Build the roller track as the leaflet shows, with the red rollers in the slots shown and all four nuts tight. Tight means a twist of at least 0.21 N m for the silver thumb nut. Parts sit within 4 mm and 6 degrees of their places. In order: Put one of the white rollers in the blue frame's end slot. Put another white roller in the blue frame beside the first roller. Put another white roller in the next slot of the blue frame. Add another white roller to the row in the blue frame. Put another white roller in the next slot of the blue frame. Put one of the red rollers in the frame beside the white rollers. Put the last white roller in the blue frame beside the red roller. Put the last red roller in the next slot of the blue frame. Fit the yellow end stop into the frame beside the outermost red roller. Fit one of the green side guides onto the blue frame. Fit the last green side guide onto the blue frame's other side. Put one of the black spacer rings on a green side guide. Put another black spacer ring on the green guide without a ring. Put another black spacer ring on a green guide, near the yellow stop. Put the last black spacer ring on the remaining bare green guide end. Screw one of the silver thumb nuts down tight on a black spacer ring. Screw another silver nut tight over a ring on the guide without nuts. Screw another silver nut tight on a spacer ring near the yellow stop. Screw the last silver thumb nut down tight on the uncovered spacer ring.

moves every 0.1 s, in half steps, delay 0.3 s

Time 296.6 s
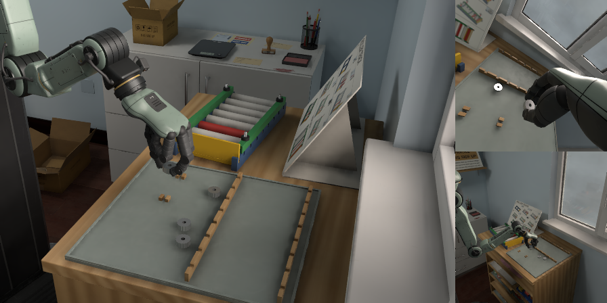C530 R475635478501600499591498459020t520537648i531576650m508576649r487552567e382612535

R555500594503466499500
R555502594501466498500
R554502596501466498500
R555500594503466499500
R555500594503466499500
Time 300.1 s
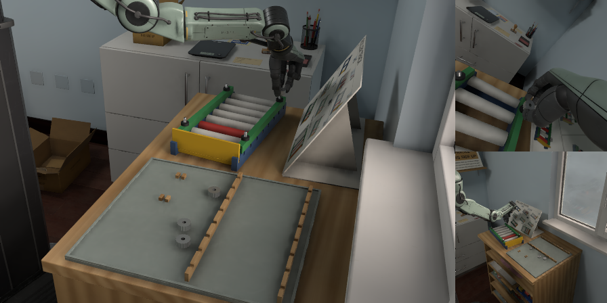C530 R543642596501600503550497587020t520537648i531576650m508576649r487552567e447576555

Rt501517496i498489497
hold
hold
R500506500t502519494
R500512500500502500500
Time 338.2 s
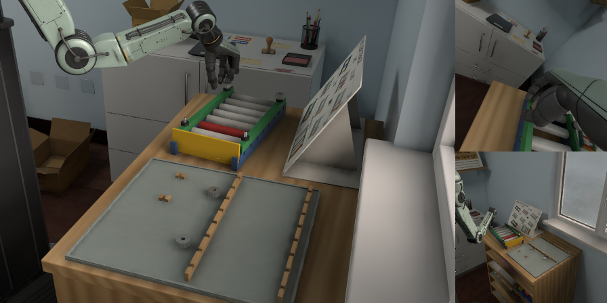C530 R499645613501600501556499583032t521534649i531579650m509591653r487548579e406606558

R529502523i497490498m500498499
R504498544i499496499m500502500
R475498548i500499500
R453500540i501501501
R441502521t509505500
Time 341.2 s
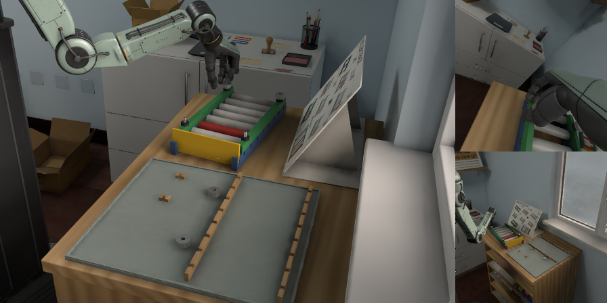C530 R499646613501600501556499583031t521535649i531579650m509591652r487548579e405606559

R541504506i497489499m500494499
R516500536i499493499m500500501
R488498549i500499500
R463498546m500502500
R445500532i500502500
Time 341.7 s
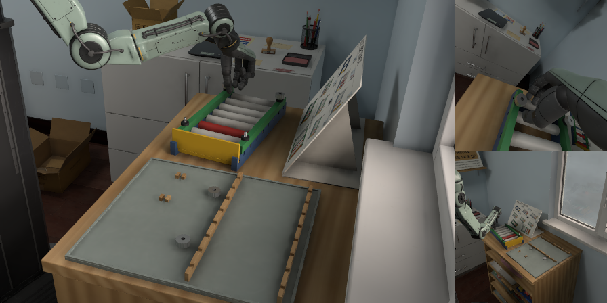C530 R509646613499600500557500582025t520534649i530578650m508577649r487548579e415601560

R439500513t514508500m500501500
R453500491t517513500
R480500466t505506499
R511502452t499500500
R540502448
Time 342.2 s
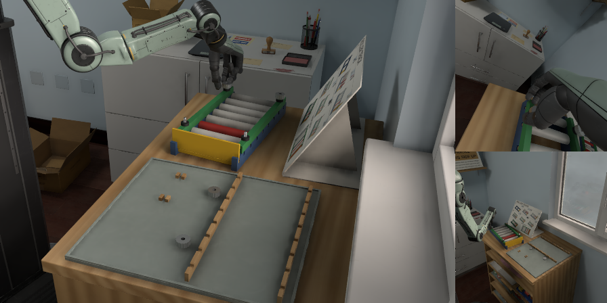C530 R497646617501600500557500582026t522534649i530579650m508579650r487548579e405606560

R555502459m499490497
R558502481t499499500m498485496
R547500504t499498500m499493498
R520500534i499494499m500501500
R489500548i500499500m501504501
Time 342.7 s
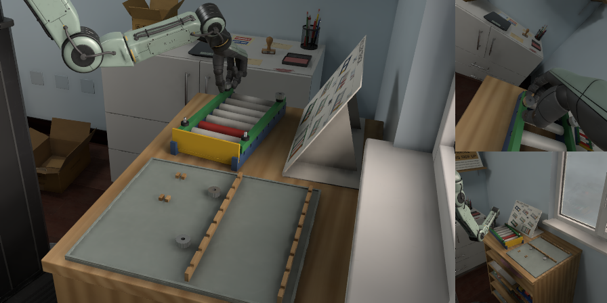C530 R506646610500600500557500583029t520534649i531584651m508579649r487548579e412603559

R463498546i500501500
R458498524t504502500
R475500488t513507500
R490500475t511508500i500496500m500496500
R499500484t503504500m500495500
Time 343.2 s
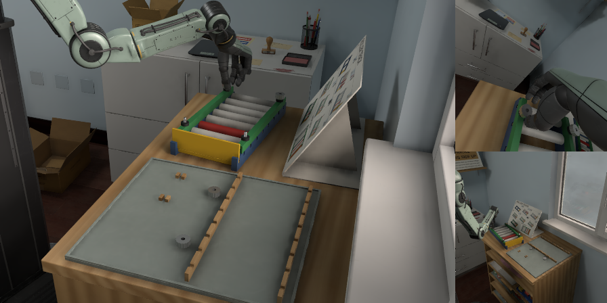C530 R503646617500600500557500582037t513524649i530580650m509581650r487548579e411603561

Ri500495500m500495500
R502500496t500501500i501500500m499500500
R503500495t500508498i500498499m499497498r500500499
R500500496t501518495i499493497m499492496r500500497
Rt502525492i498488496m500489495r500500496
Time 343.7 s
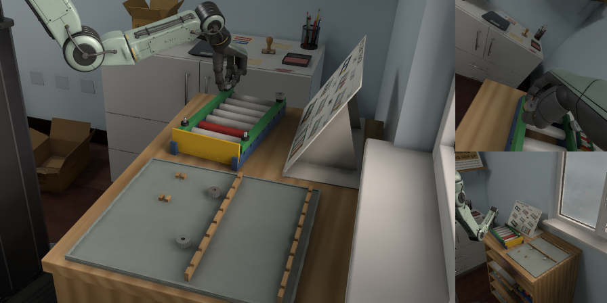C530 R503646615500600500557500582026t520531649i531576650m508577650r487548579e409604560

Ri498488496m500489496
R501498498500514500500t502523493i498487496m500488496r500500497
R500498500500538500500i498486496r500500497
R500498500500554500500t502524492r500500497
R500498500500558500500t504526492i497486496m499487495r500501497
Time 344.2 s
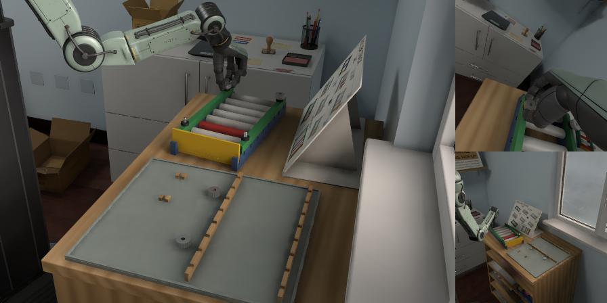C530 R503646614500600500564500577020t520536648i531575649m508575649r487548574e408604560

R501498498498558499500i497488496r500501497
R502498496498558499500t509525492m499486494r500501497
R502500496500560500500t510523492m499487494r500501497
R501500498500560500500t510522493i497490497m499488495
R501498498498560499500t511521494r500502499
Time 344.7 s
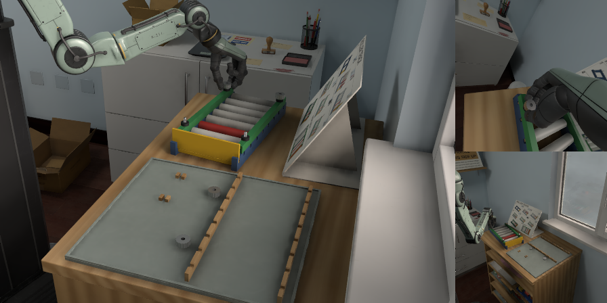C530 R503646615500600500595500532019t515536648i531574649m508576650r487549569e401607562

R501498498498560499500t512520494m500490496
R499500502500546500500m500492497
R497498505500522500500t512519494m500495498
R499498506t513518495i498489496
Rt514517495m500495498
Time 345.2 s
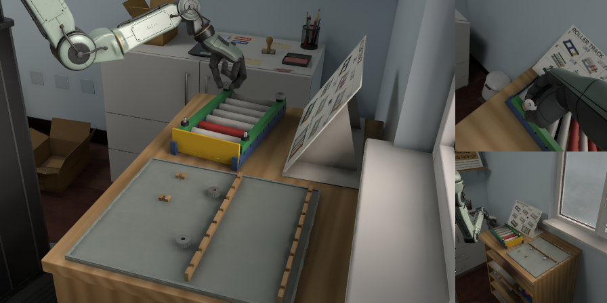C530 R503646614500600501599500485018t514536648i531575650m508572648r487552568e401606567

R499498506499500502500t515517495m500496498
hold
Rt516518495m499495498
Rt508509498i499494498m500497499
Rt500501500i500500501m501500500
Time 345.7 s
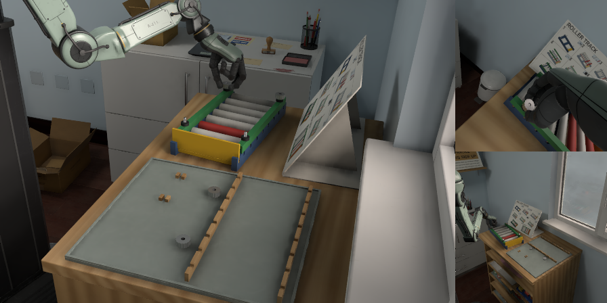C530 R503646614500600500599500483018t514536647i531575650m507572648r487552568e402605568

Rt500499500i500501500m501501500
Rm500501500
R498500504t502499500i500501499
Ri500501500m500501500
Rt502496500i500505500m500505500r500500501
Rt504495500m500507500r500498505
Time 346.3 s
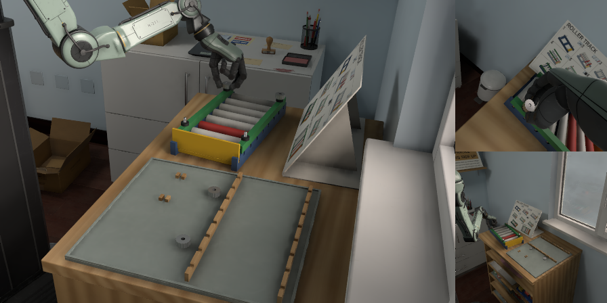C530 R503646614500600500598500482023t512534648i532577650m508575649r487552568e402605568

Rt505496501i499504500m500507501r500499506
Rt504499501m500503501r500499506
R499488497t502498501i499503500m500503501r500499506
R499466493500502500500t501499500m500502500r500498505
R498456471500510500500t501499500i500502500r500499504
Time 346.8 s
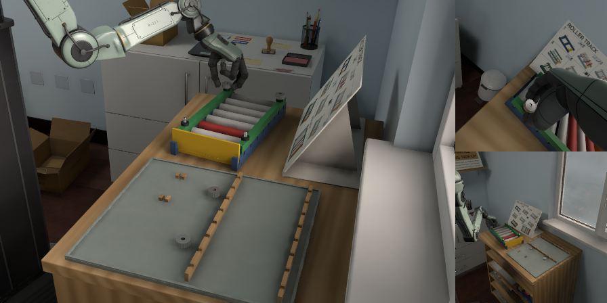C530 R503646615500600500598500483034t518529648i531582650m508583650r487550574e402605568

R498466435500524500500
R496482410500532500500
R495492403499534502500
R496496401497536501500
R495500403497536501500
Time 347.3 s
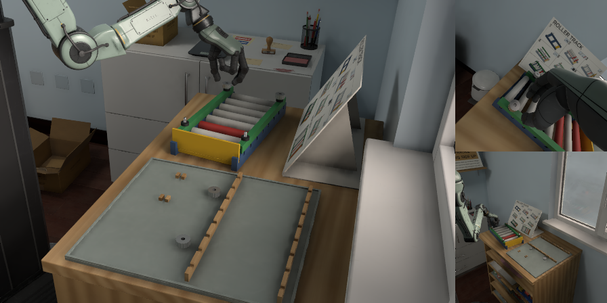C530 R502637599500600501593500464038t519528649i531585650m508585650r487549580e401606565

R494500404498534499500
R495500403498534499500
R495500403497536501500
R496500401497536501500
R495500403497536501500
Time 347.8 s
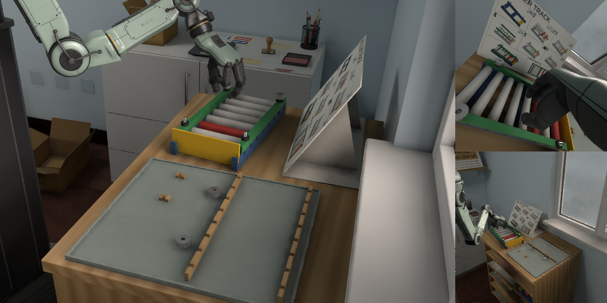C530 R501637575501600500579500438038t519528649i531585650m508585650r487549580e399608559

R496500401497536501500
R497500403498534499500
R495500403498534499500
R496500401497536501500
R495500403497536501500
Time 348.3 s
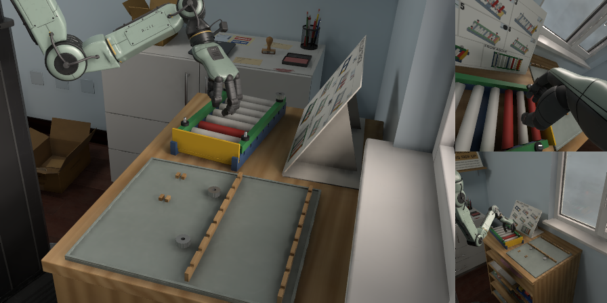C530 R499637547500600500553500415038t519528649i531585650m508585650r487549580e400608553

R497500403498534499500
R495500403498534499500
R495500403497536501500
R495500403497536501500
R494506404498534499500
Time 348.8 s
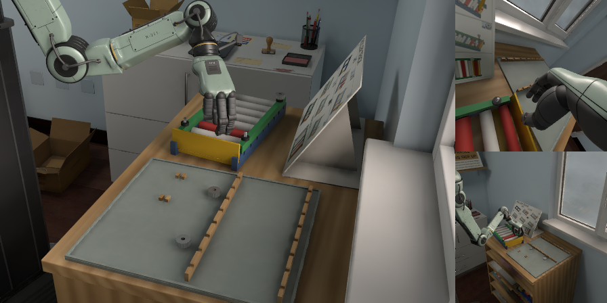C530 R498637520500600499522499402038t519528649i531585650m508585650r487549580e405607547

R497512403498534499500
R496530414497530501500
R496554434497524501500
R498566462498516499500
R499558484
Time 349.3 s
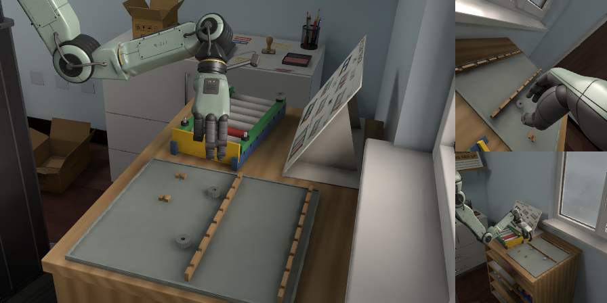C530 R496642492499600499487499401038t519528649i531585650m508585650r487549580e413603539

R499538497
R499518502
hold
hold
hold
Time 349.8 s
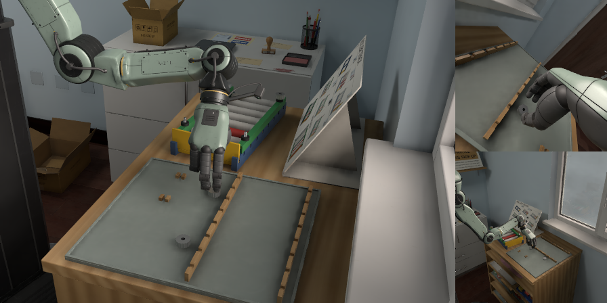C530 R496653488499600498482498402038t519528649i531585650m508585650r487549580e413603537

R501500503
hold
R502506501
R502512501
R500518500
R500522500
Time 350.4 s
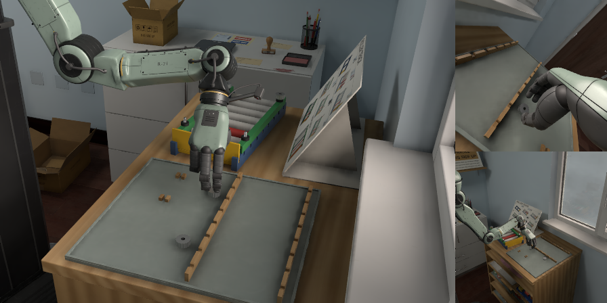C530 R496654489500600498482498402038t519528649i531585650m508585650r487549580e413603537

R500522500
R500520500t500502500i500498500m500498500
R499512502t500506500i500495500m500495500
R497506501t500509500i500492500m500492500
Rt500505500i500495500m500495500
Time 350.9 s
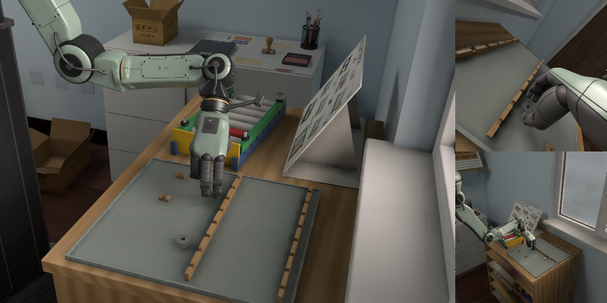C530 R496659489500600498483498402038t519528649i531585650m508585650r487549580e413603537

Rt500504500i500495500m500495500
Rt500502499i500498499m500499499
Rt501510497i499495498m500496498r500500498
R500498500t502517495i499493498m500493497r500500496
R500484500t502518495i499492498m499492497
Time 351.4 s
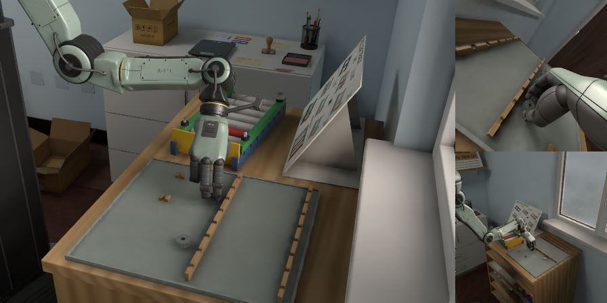C530 R496660489500600498483498402024t519534649i531577650m508577650r487549580e413603537

R500470500i499491498r500500496
R500462500t501517495m500491497r500500497
R502456501r500500497
R502438501500496500500r500501497
R504424506500488500500
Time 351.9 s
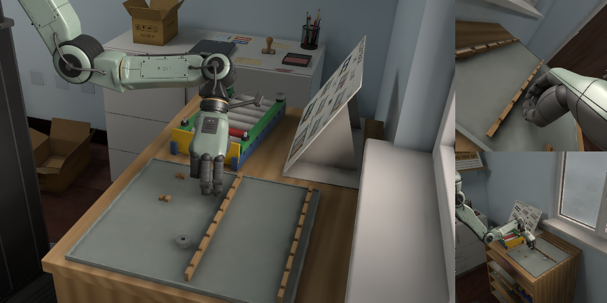C530 R496655489500600498483498402021t520537648i531577650m508577649r487549574e413603537

R504440515500478500500r500501497
R507464523500468500500
R509478522499466502500r500501497
R511484523500466500500
R510490525502464501500
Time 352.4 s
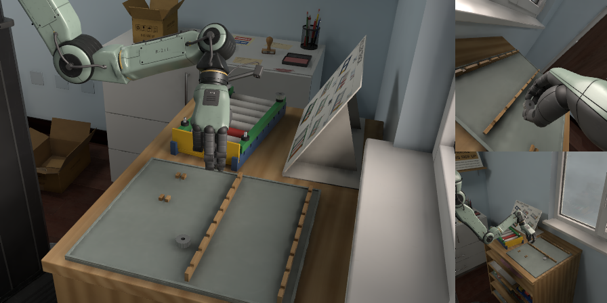C530 R497640491500600498495498400020t520537648i531576650m508577649r487550570e411604538

R509492524500464500500
R509494524501464498500
R510494525501464498500
R510494525500464500500
R510496525500466500500
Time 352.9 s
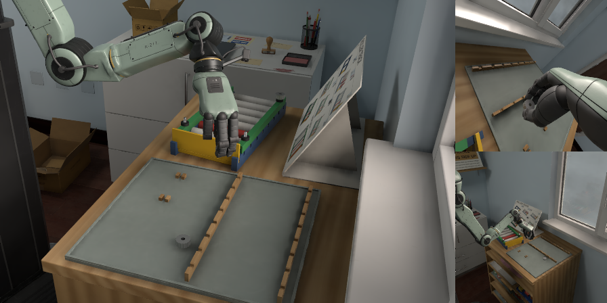C530 R500636498500600498529498404020t520537648i531576650m508577649r487551568e405606540

R510498525501466498500
R509498524501464498500
R509498522501464498500
R509498522503466499500
R509500524502466501500
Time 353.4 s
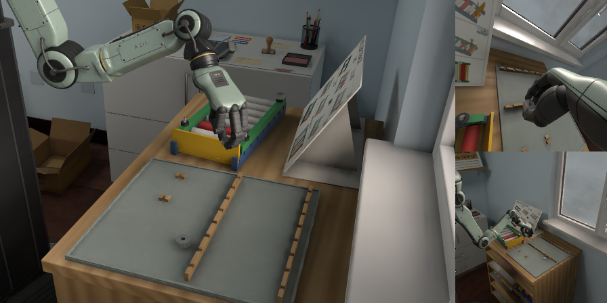C530 R503635506501600498563498422020t520537648i531575650m508577650r487551568e400608540

R509500524500464500500
R509500524501464498500
R509500522501466498500t500516495r499501499
R509500522501466498500
R510500525501464498500
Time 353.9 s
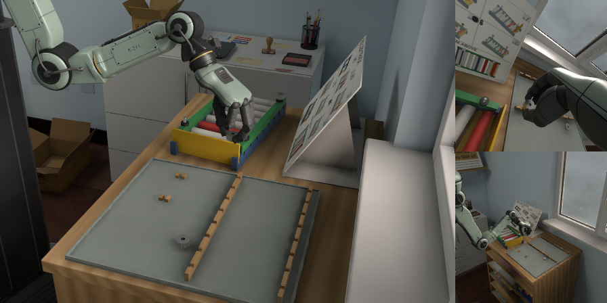C530 R506635512501600499584498446020t520537648i531575649m509577650r487551568e398609540

R510500525502464501500
R509500522502466501500
R509500522501466498500
R509500522501466498500
R509500522500464500500
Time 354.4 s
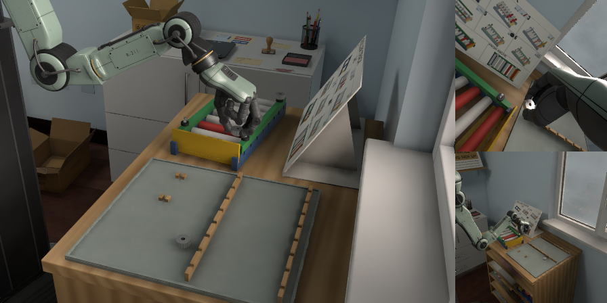C530 R509635519502600500598498480019t520538648i531574649m509577650r486552567e399609539

R509502522500464500500
R510500525503466499500
R510502525502466501500
R510502525500464500500t499515495i499495498m499490496
R510502525501464498500
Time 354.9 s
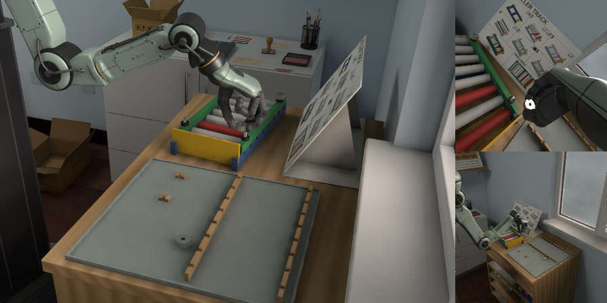C530 R511635525502600500599498511019t520538648i531574649m509577650r486552567e403607537

R509504522503466499500
R508508521502468501500
R506518516500476500500
R505524509500488500500
R500518504502496501500
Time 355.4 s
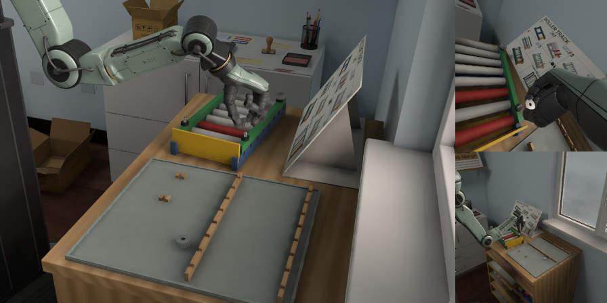C530 R514636532502600502590497544019t520538648i530574649m508577650r486552567e409604535

hold
hold
R498502499
R496504498499500497500
R498504499
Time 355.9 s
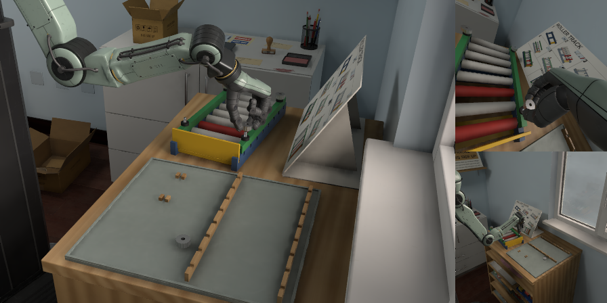C530 R515640534502600502586497552020t519537648i531575649m508577650r486552567e410604534

R500504500
R500504500
R500504500
R500506500
R500506500
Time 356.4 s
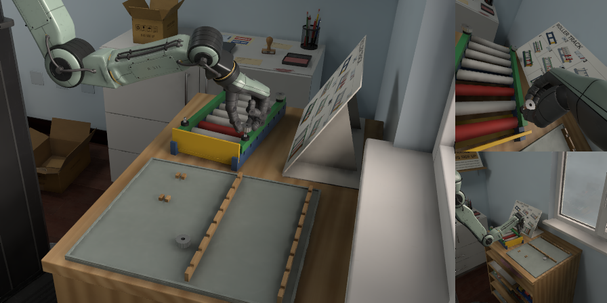C530 R514641534503600502585497552020t519537648i531576649m508577649r486552567e409604535

hold
hold
R500506500t500519494i499491497m500489495
R500512500500502500500t501525491i498488496m500486494
R500508500500514500500t501526491i498487496
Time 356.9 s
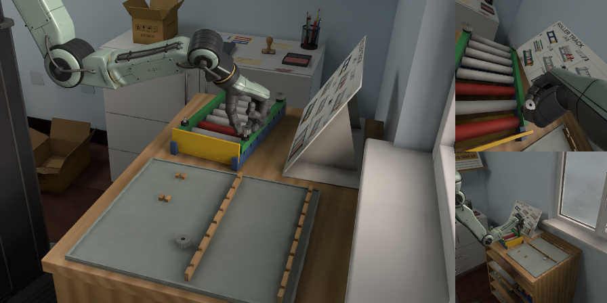C530 R514643534503600502586497552020t519537648i531576649m508577649r486552567e409605535

R500502500500528500500t501527491
R500502500500536500500m499486494
R500502500500534500500t501520494i498491498m499489496
R501502498500520500500t501507498i499497499m500496499
R501502498500508500500t501500500i500501500m501500500
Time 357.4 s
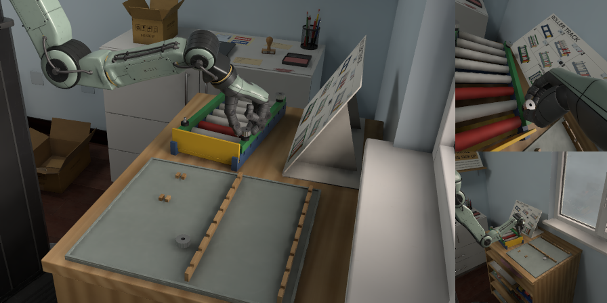C530 R514644534503600502594497535020t518537648i531575649m508577649r486552567e405606537

Rt500499500m501501500
Ri500501500
Rt500499500m500501500
Ri500501500m500501500
hold
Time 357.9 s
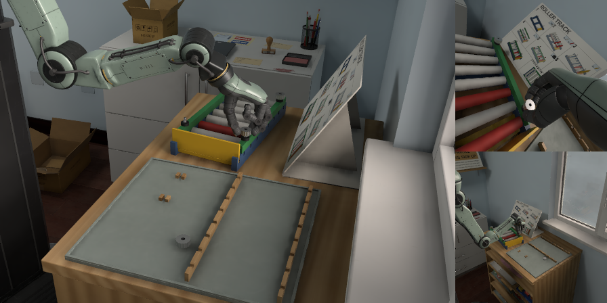C530 R514644534503600502597497526024t519535648i532578649m508579649r486552567e403607538

R500500496i500501499
R509502476498500504500
R520504458497500505500t500501499i499498499m500499499
R528502482498500504500t500501500m500498500
R529500523i499498500m500499500r500499502
R511498552t500499501i500500501r501497507
R489498561t502500500i500501501m500501500r501497507
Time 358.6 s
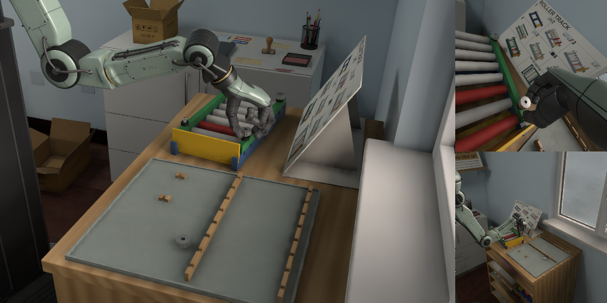C530 R518645528500600501597500526024t519535648i531578648m508578649r486552567e408605536

R467500555t510504500r500499506
R457500539t516511500
R463500504500500500500t511513498
R470502470t502503500r500500502
R489502444t498499500i500501500r500499503
